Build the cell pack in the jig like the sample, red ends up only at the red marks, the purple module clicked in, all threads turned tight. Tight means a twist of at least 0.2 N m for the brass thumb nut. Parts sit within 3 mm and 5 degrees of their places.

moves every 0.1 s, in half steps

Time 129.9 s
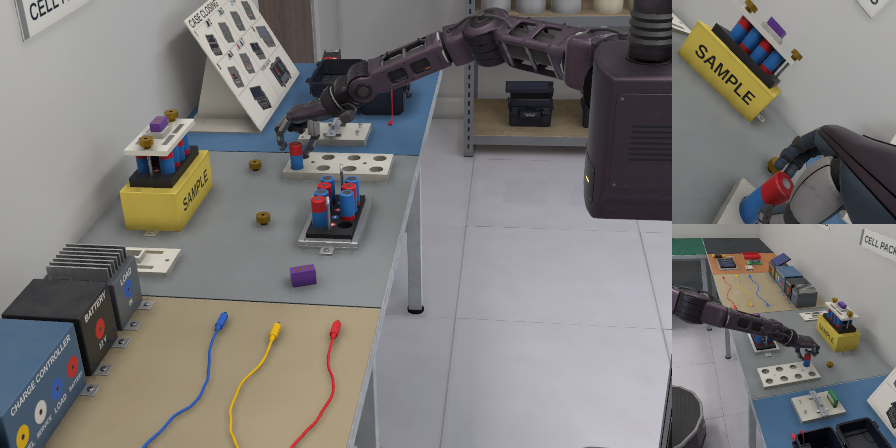C527 R465678682470595508406469515035t513516605i520563605m506563605r492533555l482533550e561619662

hold
Rt500505500i500496500m500496500
hold
Rt500505500i500496500m500496500
Rt500505500i500496500m500496500
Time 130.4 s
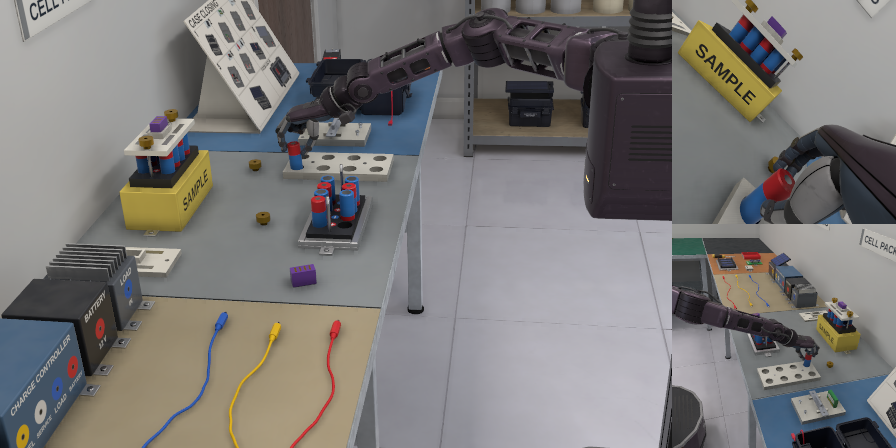C527 R465678682470595509406469515026t513520605i520559605m505559605r492533555l482533550e561620662

Rt500502500i500496500m500496500
Rt500499500i500496500m500501500
Ri500495500m500501500
Ri500495500
Ri500495500
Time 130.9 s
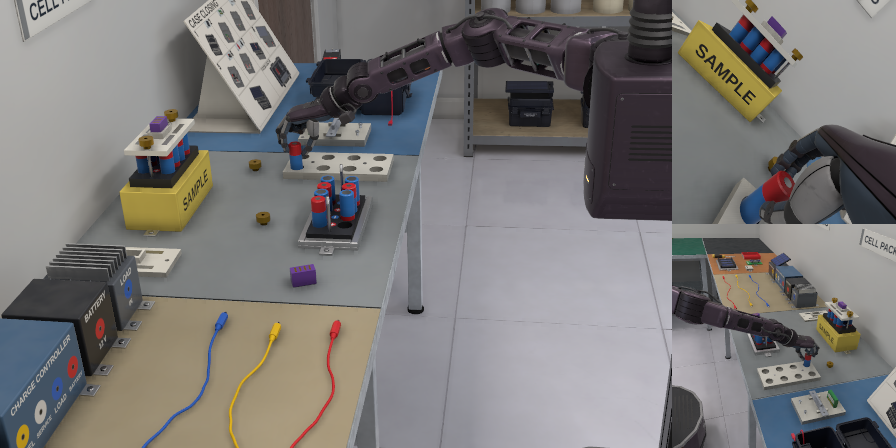C527 R465678682470595509406469515025t513518605i520553605m506559605r492533555l482533550e561619662

Rt500506499i499499500m500499500
Rt501511498i499498499m500496499r500501499l500500499
Rt501512498r500500497l500500498
R503486497i499495498m500496499
R503462497t501511498i499493498m499496499l501500498
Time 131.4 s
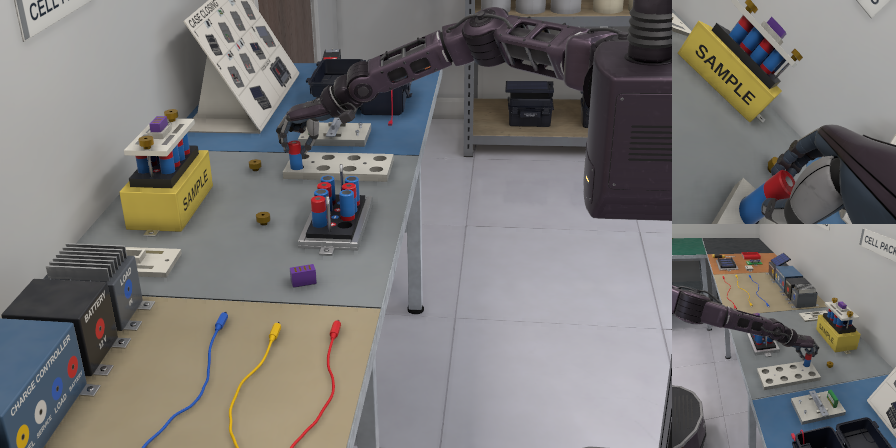C527 R465677682471595509406470515022t512521605i520554605m506557605r492534553l482533548e561619662

R502438492t501512497m499495498r500500498l501500498
R502422480t501513496i499493498m500495498r500500498
R502428453501500498500t501514496i499493498m500494498r500500498l500500498
R504450420t501515496i499492498m500493498r500500498l500500498
R504472392499500498500t502517495i499491497r500500498e506470500
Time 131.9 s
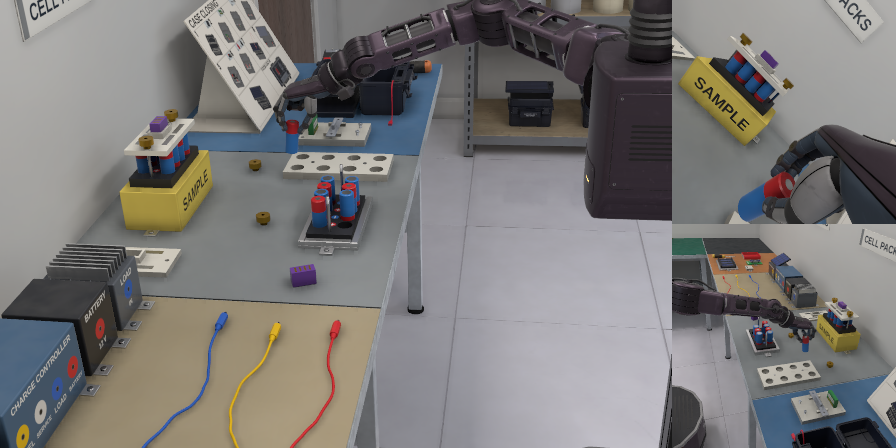C527 R465663672471595509406470515019t513523604i520552605m505556605r492533550l482533545e564611664

R506482376499500498500m500492497r500500498l500500498
R511486376t502518495i498491497r500501498
R519486376499500498500m500492497l500501499
R529486379
R540488383499500498500e495492496
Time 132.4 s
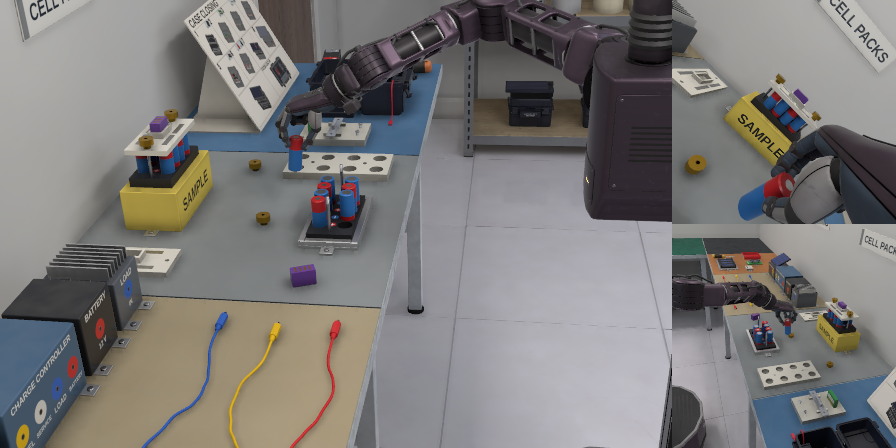C527 R470659642473596508405472516019t513523605i520552605m505556605r492534548l482534544e563608663

R551488388499500498500r499501499l500501499e495490496
R562488393e497488497
R569492396499500496500e492488493
R572498403
R564516415
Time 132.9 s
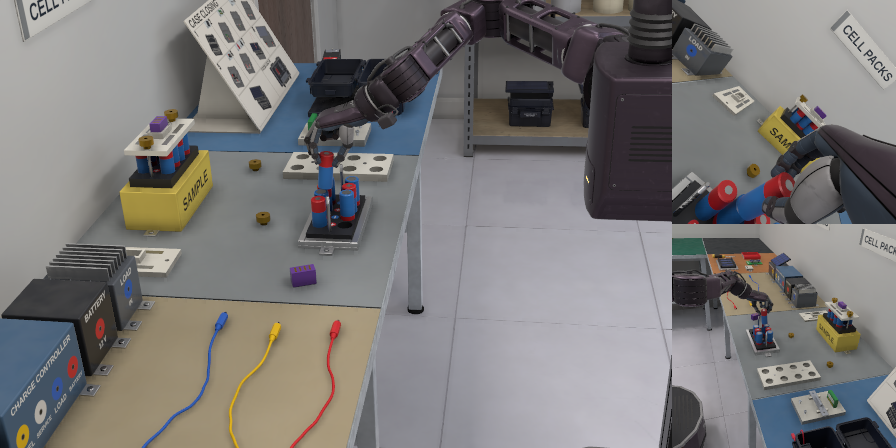C527 R485658617475596508405474516019t513523605i520552605m505556605r491535547l482535543e561606662

R546546437499498498500
R526564464
R511564485
R506548494e491520495
R503524497501500498500e496506499
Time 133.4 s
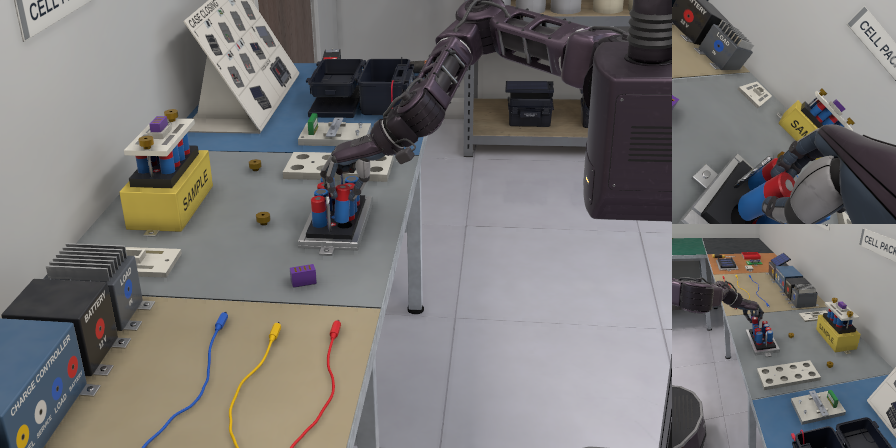C527 R490670611476597507404475516019t513523605i520552605m505556605r491535547l482535543e557613660

hold
hold
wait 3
R498498499
Rt501518494r500501500
R500498500
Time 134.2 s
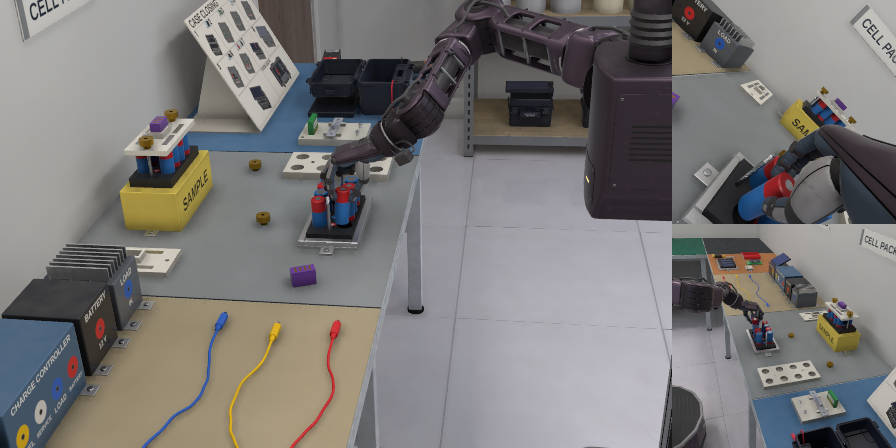C527 R490671611477597507404476516019t513523605i520552605m505556605r491535547l482535543e556613659

hold
hold
hold
R499504496502500492500
R499508496505500485500
R499514496504500487500
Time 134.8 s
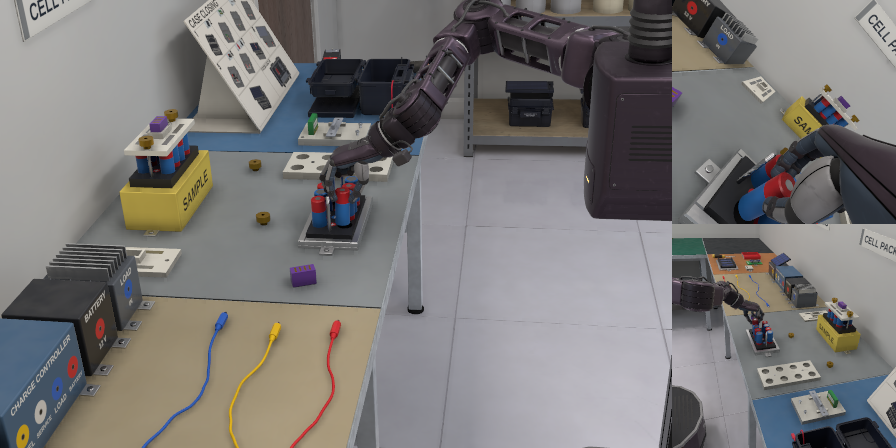C527 R490672611481598509403480516019t512523604i520552605m505556605r491536547l482535543e555612658

R501518498
R502522499501500498500
R501522498
R501514498
hold
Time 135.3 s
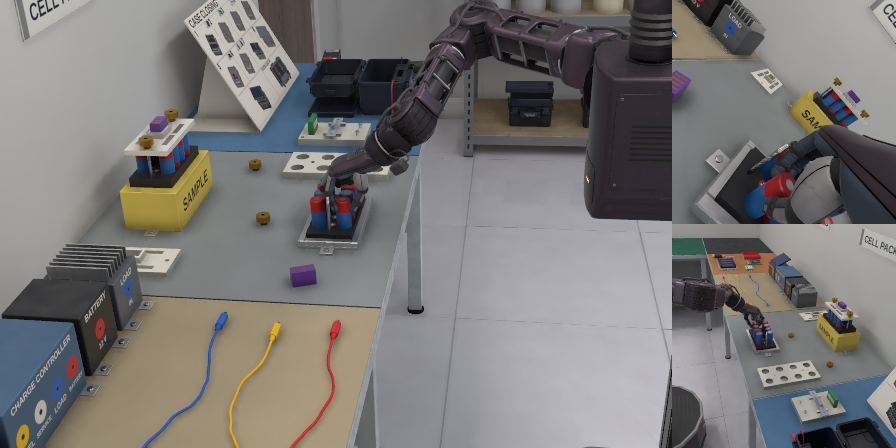C527 R490677611484598509403483515018t512523604i520552605m505556604r491536547l482535543e554614657

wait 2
R501504498t501509498i500495499m500496499
Rt499500500i500499500m500499500
Rt500498500i500502500m500502500
Rt500496500i499505500m500504500
Rt501494500i500510500m500508500r500500501l500500501
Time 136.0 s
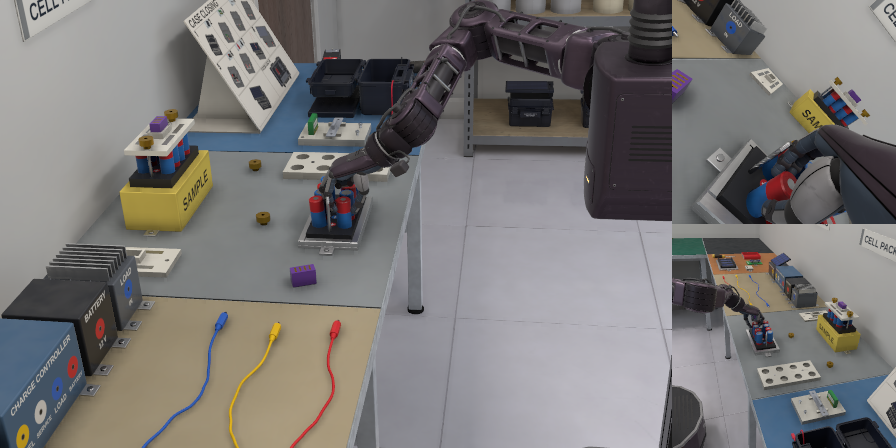C527 R490677611484598509403483515025t512520604i520555605m505559605r491536547l482535543e554614657

Rt501494500i500511500m500509500r500497503l500499504
R501498498t501497500i500507500r500498505
Rt500499500i500502500r500499503l500499502
R499488498m500504501r500500502l501498503
R499474498m500504501r500500502l501499503
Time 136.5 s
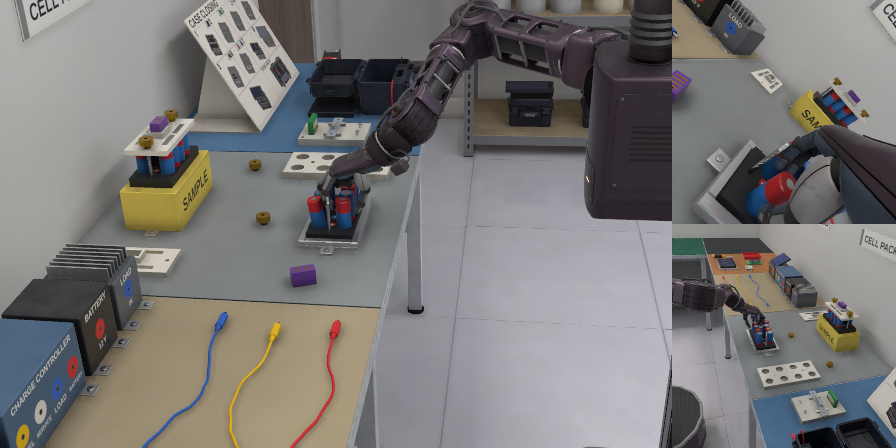C527 R490676611484598509403483515036t513515605i520563605m505564605r492534552l482533547e554614658

R501456498m500504501e506472502
R502442499m500501501r500500502e511462505
R502438499m500497500r500500502l500500501e508462500
R501446498m500496500
R501464498
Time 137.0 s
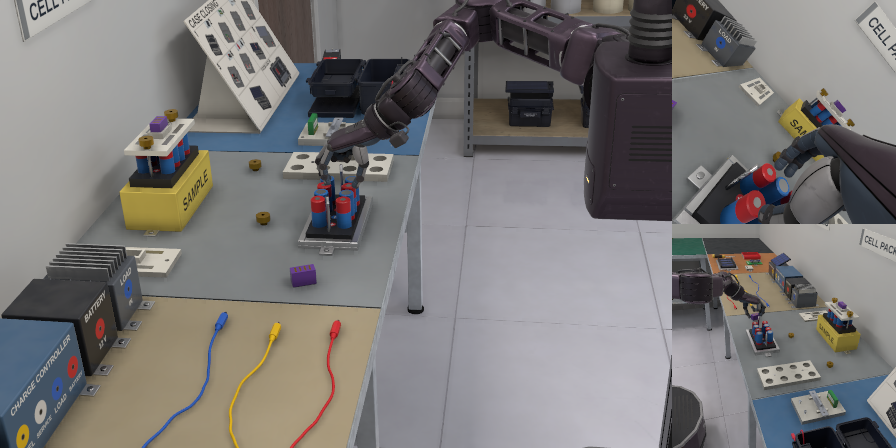C527 R490663611484598509403483515036t513515605i520563605m505564605r492533555l482532550e556606658

R501482498m500498500r500500501
hold
hold
B501500501
B507500505
B519499514
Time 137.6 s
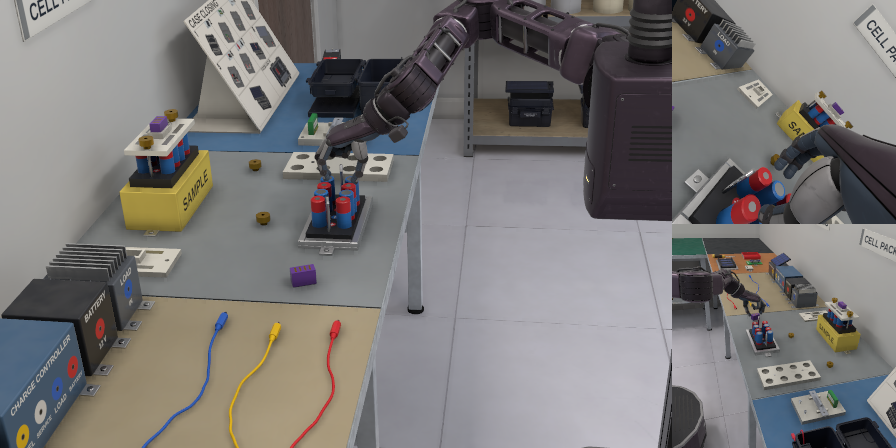C527 R489662611484598509403483515035t513515605i520563605m505563605r492533555l482532550e555605658

B534498524
B547498533
B555498540
B559498543
B560498543
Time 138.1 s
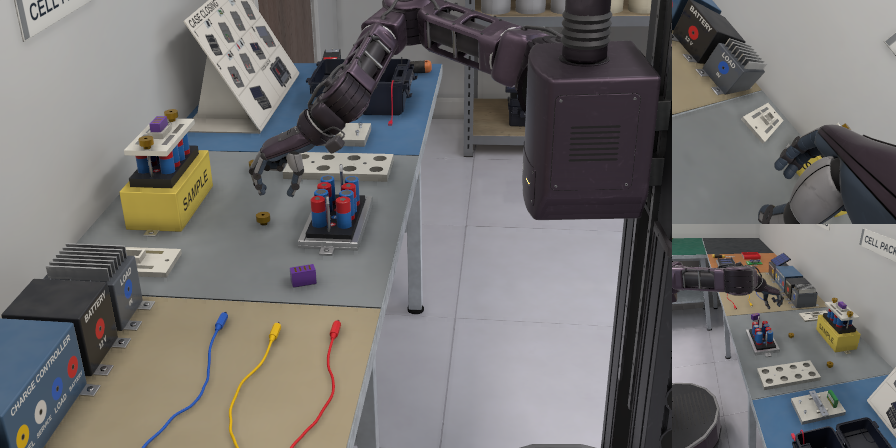C527 R458662599483598507401483503035t513515605i520563605m505563605r492533555l482532550e518605655

B558498542
B552498538
B542499531
B530499522
B515499511
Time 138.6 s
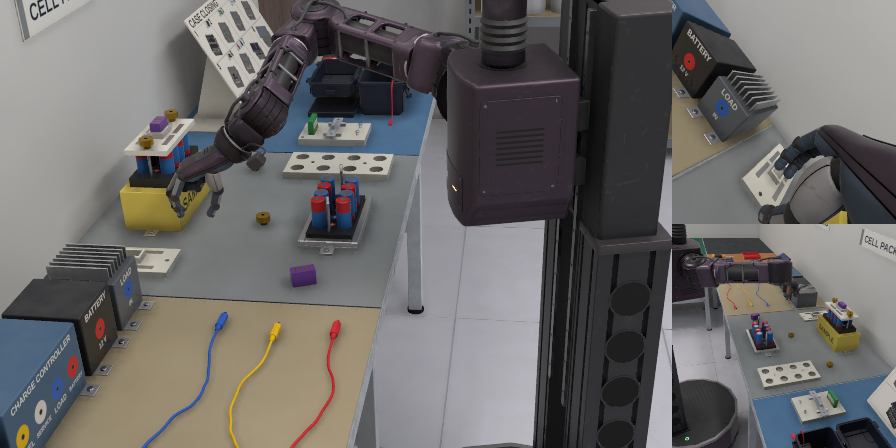C527 R429663584483598505402483490035t513515605i520563605m505563605r492533555l482532550e482605646

hold
hold
hold
hold
hold
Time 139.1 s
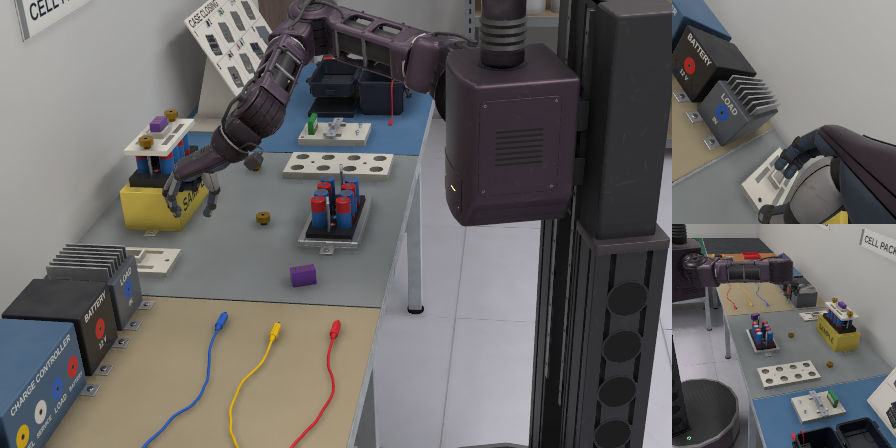C527 R428662583482598505402483490035t513515605i520563605m505563605r492533555l482532550e480605646

hold
hold
R484504505498504499500
R460512515497508497500
R436522524494514494500
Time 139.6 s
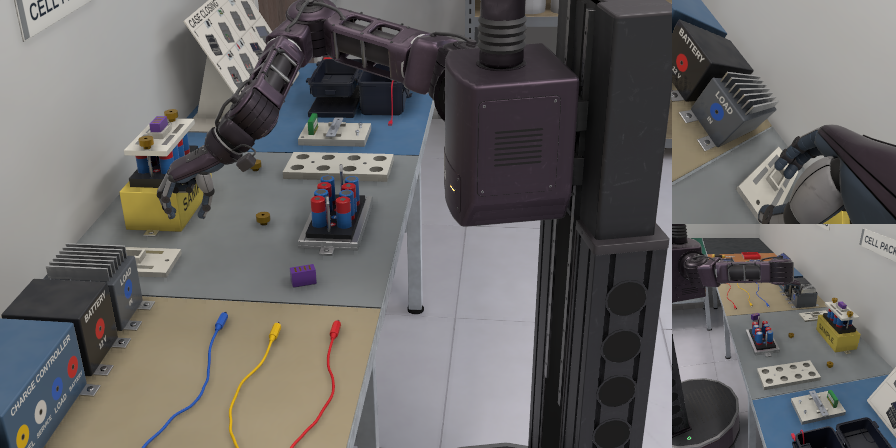C527 R425663585483599504402484492035t513515605i520563605m505563605r492533555l482532550e480606646

R422526530494518492500
R412528534494520492500e480510475
R410530535495520490500
R410530535494520486500
R417530531495520484500
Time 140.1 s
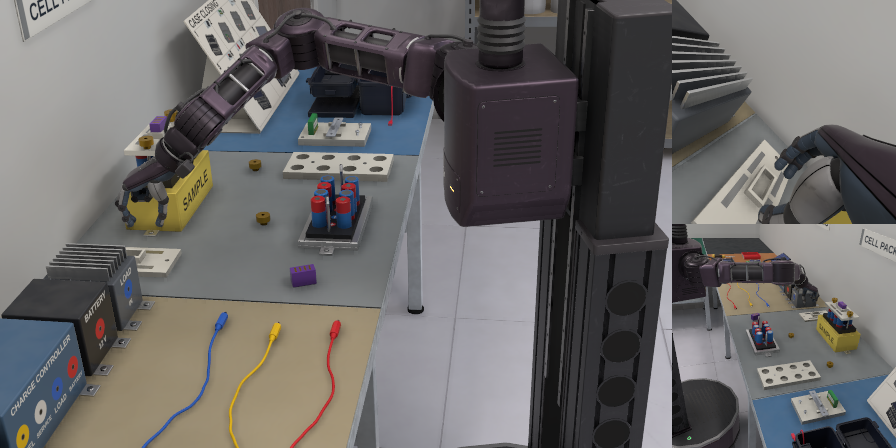C527 R404671593493600501401493509035t513515605i520563605m505563605r492533555l482532550e475610639

R441532522498514487500
R467534513500508494500
R488522505
R498510501
hold
